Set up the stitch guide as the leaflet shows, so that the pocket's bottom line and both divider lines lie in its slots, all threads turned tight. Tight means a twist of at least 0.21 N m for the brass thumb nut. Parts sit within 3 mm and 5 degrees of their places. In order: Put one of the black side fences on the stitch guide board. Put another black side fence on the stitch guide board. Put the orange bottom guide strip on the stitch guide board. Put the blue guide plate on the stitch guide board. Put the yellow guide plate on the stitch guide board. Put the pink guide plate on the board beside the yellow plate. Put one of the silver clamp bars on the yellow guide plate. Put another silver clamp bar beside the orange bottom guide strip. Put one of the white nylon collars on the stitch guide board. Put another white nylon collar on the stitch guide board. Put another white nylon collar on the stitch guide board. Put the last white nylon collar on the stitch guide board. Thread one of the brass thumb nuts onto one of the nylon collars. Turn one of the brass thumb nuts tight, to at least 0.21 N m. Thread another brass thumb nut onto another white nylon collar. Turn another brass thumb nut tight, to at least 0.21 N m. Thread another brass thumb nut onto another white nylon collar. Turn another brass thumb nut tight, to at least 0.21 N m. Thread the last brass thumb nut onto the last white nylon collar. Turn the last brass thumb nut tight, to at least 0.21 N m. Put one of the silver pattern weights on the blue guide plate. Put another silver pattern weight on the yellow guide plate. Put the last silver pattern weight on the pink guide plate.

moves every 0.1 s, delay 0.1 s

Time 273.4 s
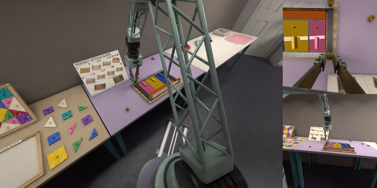C548 R485657437500600500414500449025e511484363 E487548

R500499500500500500510
R500499500500500500509
hold
hold
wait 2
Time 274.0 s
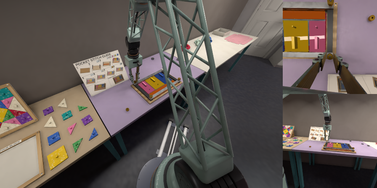C548 R485656437500600500414500449034e512484363 E487548

R500500500500497500500
R500501500500490500500
R500501500500480500500
R500501500500469500500
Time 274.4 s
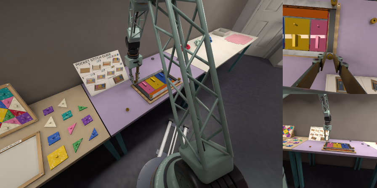C548 R485657437500600500420500440034e511484363 E487548

R500500500500462500500
R500500500500458500500
R500500500500458500500
R500500500500458500500
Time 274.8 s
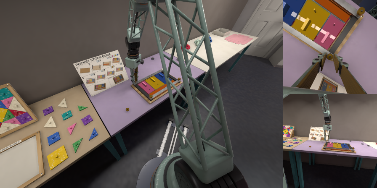C548 R485657437500600500463500407034e511484363 E487548

R500500500500459500500
R500500500500459500500
R500500500500458500500
R500500500500458500500
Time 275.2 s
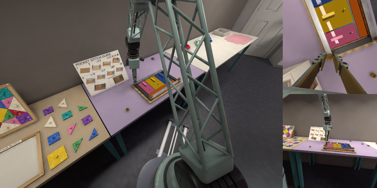C548 R485657437500600500523500403034e511484363 E487548

R500500500500458500500
R500500500500459500500
R500500500500459500500
R500500500500458500500
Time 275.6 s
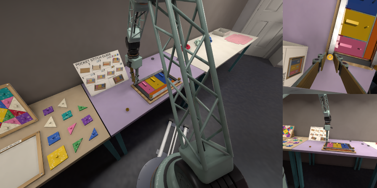C548 R485657437500600500575500434034e511484363 E487548

R500500500500458500500
R500500500500458500500
R500500500500458500500
R500500500500459500500
